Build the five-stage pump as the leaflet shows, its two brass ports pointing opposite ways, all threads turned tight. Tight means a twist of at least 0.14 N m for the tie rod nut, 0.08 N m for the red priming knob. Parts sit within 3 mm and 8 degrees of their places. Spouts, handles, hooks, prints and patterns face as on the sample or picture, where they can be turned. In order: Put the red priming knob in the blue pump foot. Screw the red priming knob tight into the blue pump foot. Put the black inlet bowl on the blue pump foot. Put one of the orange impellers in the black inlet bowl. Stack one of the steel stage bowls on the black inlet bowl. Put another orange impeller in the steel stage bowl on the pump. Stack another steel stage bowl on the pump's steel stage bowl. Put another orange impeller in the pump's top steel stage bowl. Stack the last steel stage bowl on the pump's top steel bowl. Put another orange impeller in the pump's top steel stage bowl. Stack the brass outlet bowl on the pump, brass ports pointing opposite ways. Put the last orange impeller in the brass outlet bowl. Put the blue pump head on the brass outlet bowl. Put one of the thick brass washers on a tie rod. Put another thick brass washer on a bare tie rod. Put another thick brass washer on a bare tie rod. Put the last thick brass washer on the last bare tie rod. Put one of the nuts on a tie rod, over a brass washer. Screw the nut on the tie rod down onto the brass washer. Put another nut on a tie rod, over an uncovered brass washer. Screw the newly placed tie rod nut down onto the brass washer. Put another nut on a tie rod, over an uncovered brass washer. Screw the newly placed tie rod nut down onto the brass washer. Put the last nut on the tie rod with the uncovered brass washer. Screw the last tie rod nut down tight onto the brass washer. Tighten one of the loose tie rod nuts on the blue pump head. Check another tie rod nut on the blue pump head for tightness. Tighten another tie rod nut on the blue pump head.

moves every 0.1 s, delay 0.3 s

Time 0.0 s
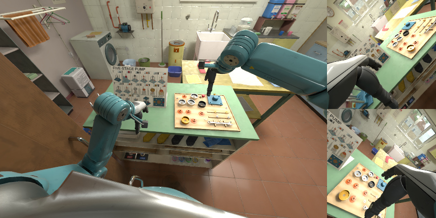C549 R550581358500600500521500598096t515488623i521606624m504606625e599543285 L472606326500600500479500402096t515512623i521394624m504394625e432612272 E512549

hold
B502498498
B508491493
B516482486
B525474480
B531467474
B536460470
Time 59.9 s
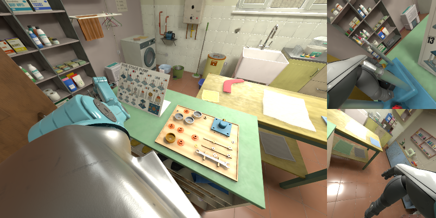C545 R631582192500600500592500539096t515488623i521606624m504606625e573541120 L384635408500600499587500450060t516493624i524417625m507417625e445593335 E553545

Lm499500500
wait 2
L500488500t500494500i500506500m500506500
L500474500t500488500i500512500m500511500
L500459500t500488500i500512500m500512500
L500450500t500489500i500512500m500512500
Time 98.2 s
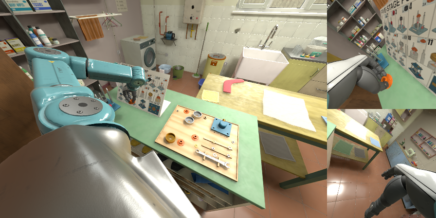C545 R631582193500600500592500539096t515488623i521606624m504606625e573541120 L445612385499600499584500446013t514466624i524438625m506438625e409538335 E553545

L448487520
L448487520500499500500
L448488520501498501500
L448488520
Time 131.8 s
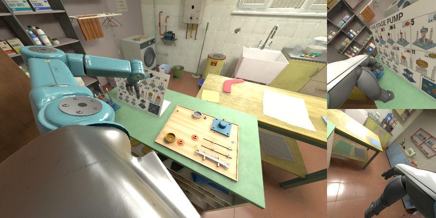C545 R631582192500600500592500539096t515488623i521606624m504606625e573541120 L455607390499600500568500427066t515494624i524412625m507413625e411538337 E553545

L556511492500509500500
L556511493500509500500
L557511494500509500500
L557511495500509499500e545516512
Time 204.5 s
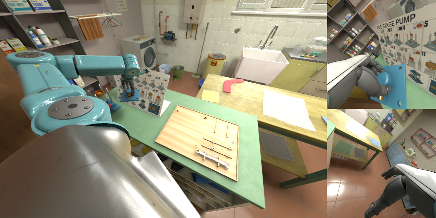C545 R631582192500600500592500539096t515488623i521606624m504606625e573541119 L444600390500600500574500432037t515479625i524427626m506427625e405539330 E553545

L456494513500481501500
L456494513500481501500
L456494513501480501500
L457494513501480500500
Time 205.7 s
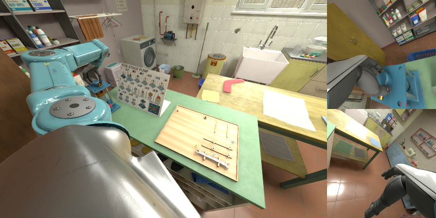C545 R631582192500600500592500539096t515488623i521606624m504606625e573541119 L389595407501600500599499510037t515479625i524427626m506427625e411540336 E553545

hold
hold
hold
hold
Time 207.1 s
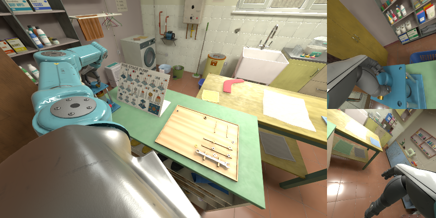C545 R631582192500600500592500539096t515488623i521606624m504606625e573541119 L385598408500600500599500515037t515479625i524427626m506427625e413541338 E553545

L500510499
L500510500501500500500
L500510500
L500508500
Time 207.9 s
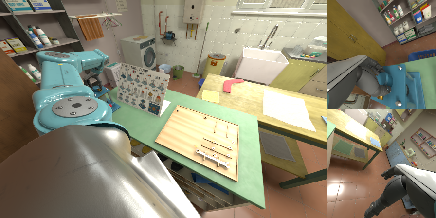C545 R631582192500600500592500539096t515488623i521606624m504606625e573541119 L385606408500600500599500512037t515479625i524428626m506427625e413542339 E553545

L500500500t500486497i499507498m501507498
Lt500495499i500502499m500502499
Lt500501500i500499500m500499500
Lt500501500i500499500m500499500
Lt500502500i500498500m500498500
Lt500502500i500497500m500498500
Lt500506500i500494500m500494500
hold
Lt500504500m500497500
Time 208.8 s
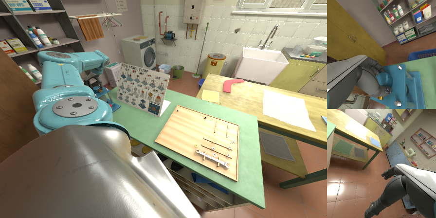C545 R631582193500600500592500539096t515488623i521606624m504606625e573541120 L385607408500600500599500512041t515482625i524425625m506425625e414542339 E553545

Lt500501500i500499500
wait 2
L503494499500502500500
L507487497500503500500
L510480494500504500500e486497488
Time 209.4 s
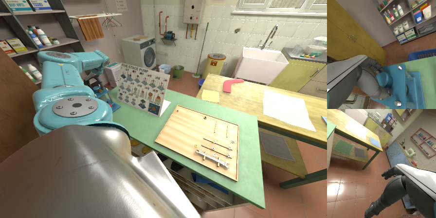C545 R631582193500600500592500539096t515488623i521606624m504606625e573541120 L385607408500600500599500512051t515487625i524420625m506420626e414542339 E553545

L512476494500505500500
L510479495500505500500
L507485496499504500500
L504493498
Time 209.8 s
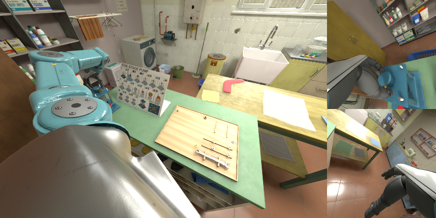C545 R631582193500600500592500539096t515488623i521606624m504606625e573541120 L387602406500600500600500508052t515487625i524420625m506420626e410541336 E553545

hold
hold
hold
hold
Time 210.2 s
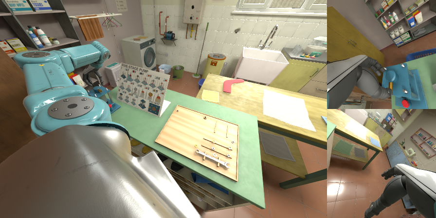C545 R631582193500600500592500539096t515488623i521606624m504606625e573541120 L390596405500600500600500503051t515487625i524420625m506420626e407540333 E553545

Li500499500
Lt500506500i498493501m500511495
Lt500515501i495483501m499527480
Lt500522499i494478499m500533462
Lt500520498i493482497m500524457
Lm501511469
hold
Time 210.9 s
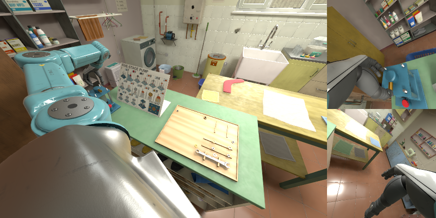C545 R631582193500600500592500539096t515488623i521606624m504606625e573541120 L390596405500600500600500503055t515492625i522412627m506432620e407540333 E553545

Lm500501494
hold
L506501498500502500500t500496501i500505501m500500499
L517504493500507500500t500490501i500511501
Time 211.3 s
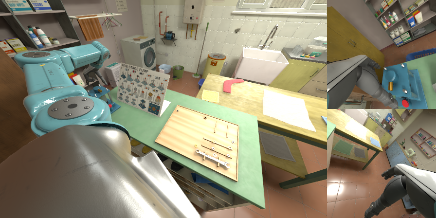C545 R631582193500600500592500539096t515488623i521606624m504606625e573541120 L391596405500600500600500503071t515511623i515395624m506456577e407540333 E553545

L526507489500511500500t500488501i500512501
L531508487500514500500t500488499i500510499
L536509485500516499500t500490494i500510491
L540510484500517499500t500489488i500512484
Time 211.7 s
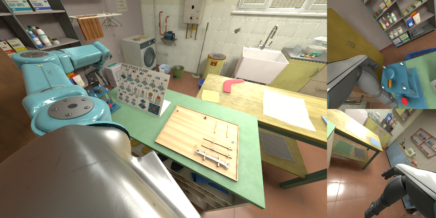C545 R631582192500600500592500539096t515488623i521606624m504606625e573541119 L394597404500600500600500498064t515508624i515400626m506457574e406539331 E553545

L542511483500518500500t501488484i501511484
L543511482499518500500t501490487i501510490
L543511481499518499500t501488492i501510496e497502496
L542511481499518499500t501490497i501509499
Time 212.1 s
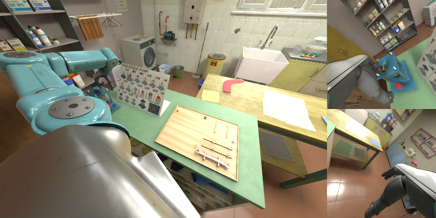C545 R631582193500600500592500539096t515488623i521606624m504606625e573541120 L409600398500600501597500476040t515492620i515417618m506457574e402538327 E553545

L542511482500519499500t500495499
L543511482500519500500
L542511481499518500500
L542511481499518499500
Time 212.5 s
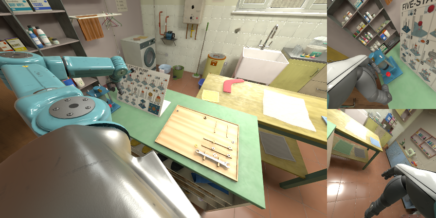C545 R631581192500600500592500539096t515488623i521606624m504606625e573541120 L427605390500600500587500451021t517479607i517429608m506457574e401538325 E553545

L542511480500519499500t500499500
R500500500 L542511480500519500500
L542511480500518500500t500501499i500503499m500500499
L541511480499518500500t500494498i501509497m500500497
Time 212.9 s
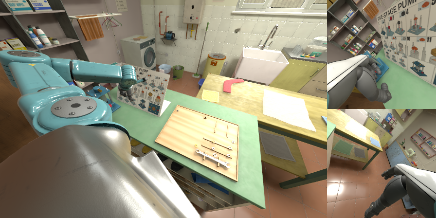C545 R631581192500600500592500539096t515488623i521606624m504606625e573541120 L445609382500600500570500429018t516477606i517432608m506457574e403538328 E553545

L541511480499518499500t500498500i500502500m501500500
L541511479500518499500t501492499i501505498m500500499
L541511479500519500500t500501501i499495501m500500502
L541511479500519500500i499496501
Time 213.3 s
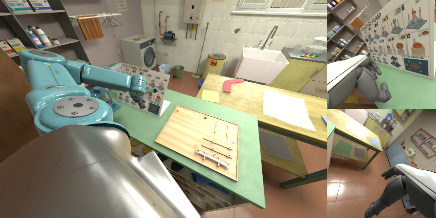C545 R631581192500600500592500539096t515488623i521606624m504606625e573541120 L463614373499600500549500413016t516476606i518434607m506457573e409540334 E553545

L541511479499518500500t500503501
L541511478499518500500
L541511478500519499500
L540511477500519499500e531512514
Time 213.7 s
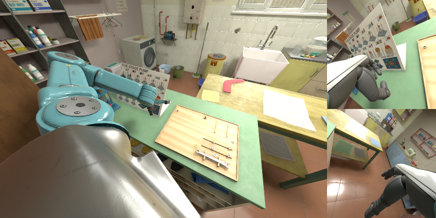C545 R631581193500600500592500539096t515488623i521606624m504606625e573541120 L480619364500600500523500403012t517473606i517434607m506457574e418544342 E553545

L540511477500518500500
L541510478500518500500
L540512477500519500500
L540511477500519499500
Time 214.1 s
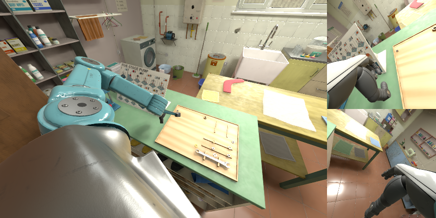C545 R631581193500600500592500539096t515488623i521606624m504606625e573541120 L497624355500600500496500400014t517474606i517432608m506457574e430550349 E553545

L539511477500518499500
L539511476499518500500e535511504
L540511476499519500500e536509502
L540510476500519499500e535509500
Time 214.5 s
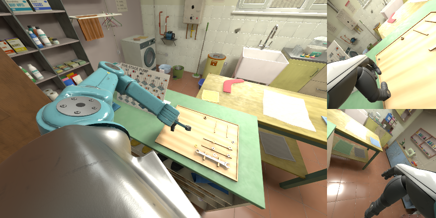C545 R631582193500600499592500539096t515488623i521606624m504606625e573541120 L515628345500600500469500405014t517474606i517432608m506457574e445557353 E553545

L538512476500518499500
L537515476500517500500
L529518481500514500500
L516520489500508499500
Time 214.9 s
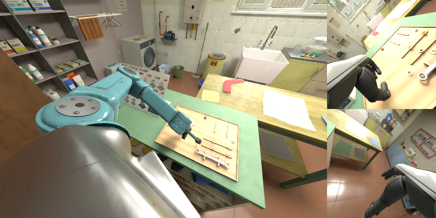C545 R631581193500600500592500539096t515488623i521606624m504606625e573541120 L531633335500600500444500417014t517474606i517432608m506457574e460561354 E553545

L505517496
L501509499
L501502501500500500500
L500500500
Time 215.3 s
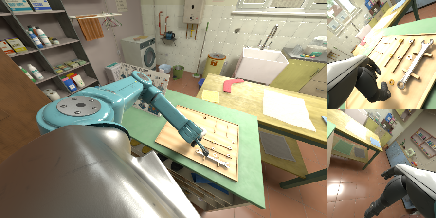C545 R631581193500600500592500539096t515488623i521606624m504606625e573541120 L543640327500600500429500429014t517474606i517432608m506457574e471567352 E553545

hold
hold
hold
hold
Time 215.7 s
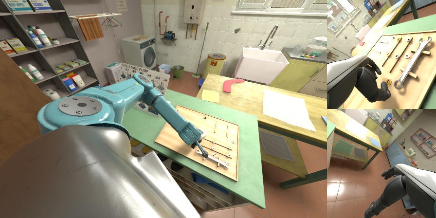C545 R631581193500600500592500539096t515488623i521606624m504606625e573541120 L544642327500600500429500430014t517474606i517432608m506457574e472568351 E553545

L500510500e502501499
L499519500
L499521500
L499517501
L500510500
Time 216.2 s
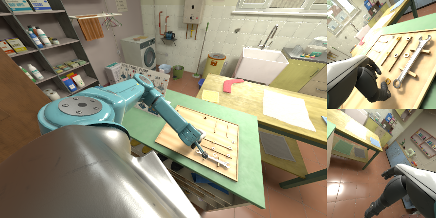C545 R631582193500600500592500539096t515488623i521606624m504606625e573542120 L544645327500600500429500430014t517474606i517432608m506457574e472568351 E553545

hold
hold
hold
hold
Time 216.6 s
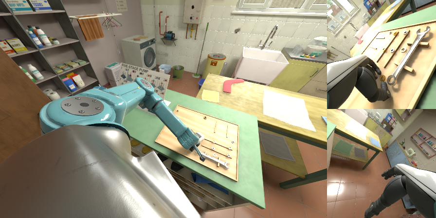C545 R631582193500600500592500539096t515488623i521606624m504606625e573541120 L544651327500600500429500430014t517474606i517432607m506457574e473572349 E553545

Li500499500
hold
hold
Lt501495500i501505500
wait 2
Li500505500
Lt500499500i500505500
Lt500499500
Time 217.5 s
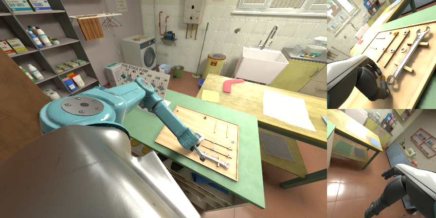C545 R631582193500600500592500539096t515488623i521606624m504606625e573541120 L544651327500600500429500430009t518470607i518436608m506457574e473572349 E553545

Lt500498500i501505500
Lt500499500i500502500
L500501500t500499499i500502499
Lt500497498i500503498m500500498
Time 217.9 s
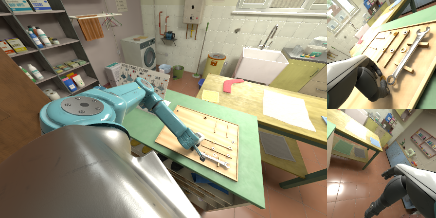C545 R631582193500600500592500539096t515488623i521606624m504606625e573541120 L544651327500600500429500430005t518469607i518440608m506457574e473572349 E553545

Lm500500497
Lt501496498i501504498m500500497
Lt500496498i501505498m500500497
Lm500500497
hold
Lt500494497i501507497m500500497
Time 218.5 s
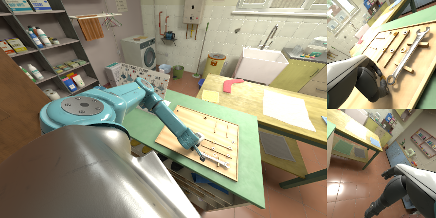C545 R631582193500600500592500539096t515488623i521606624m504606625e573541120 L544651327500600500429500430004t518468606i518440608m506457571e473572350 E553545

hold
L500495500m500500497
L500483500
L496469503500499500500m500500497
L489459507500497500500
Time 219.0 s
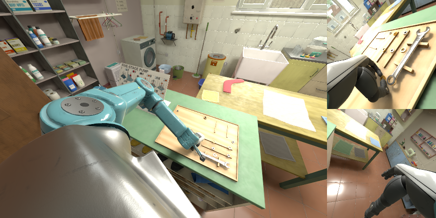C545 R631582193500600500592500539096t515488623i521606624m504606625e573541120 L544651327500600500429500430004t518468607i518440608m506457568e473572350 E553545

L477462514500493500500e474477510
L464474522500489500500m500499499e463479508
L455485527500487500500e454483504
L452489528500486500500e450485499
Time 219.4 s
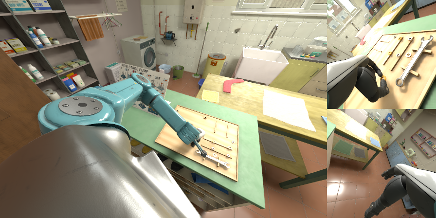C545 R631582193500600500592500539096t515488623i521606624m504606625e573541120 L541640328500600500430500428004t518468607i518441608m506457564e469567352 E553545

L452490528500485500500e451484495
L452490529500485501500e451481492
L452491529500486501500
L452490528500486500500
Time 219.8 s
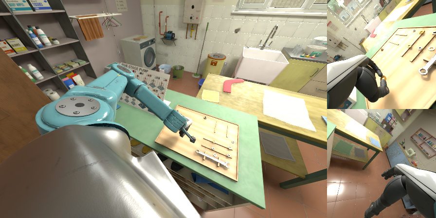C545 R631581192500600500592500539096t515488623i521606624m504606625e573541119 L524631338501600500444500417004t518468607i518441608m506456563e450558354 E553545

L452490528500485500500
L452490528500485500500
L452491529500486501500
L452490529500486501500
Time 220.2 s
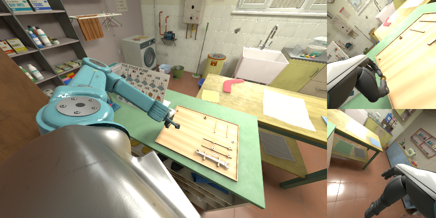C545 R631582193500600500592500539096t515488623i521606624m504606625e573541120 L504627351500600500463500407004t518468607i518441608m506456563e429551349 E553545

L452490529500486501500e468484473
L451490528500485500500e471489471
L452490528500485500500
L452490528501486500500
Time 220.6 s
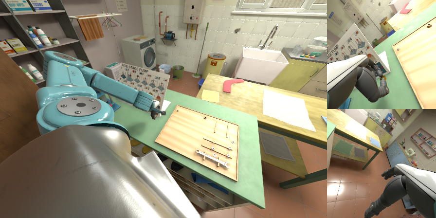C545 R631582193500600500592500539096t515488623i521606624m504606625e573541120 L483623363500600500484500401004t518468607i518441608m506456563e413542338 E553545

L452490529501486501500
L452490529500485501500
L452490529500485500500
L452490528500486500500
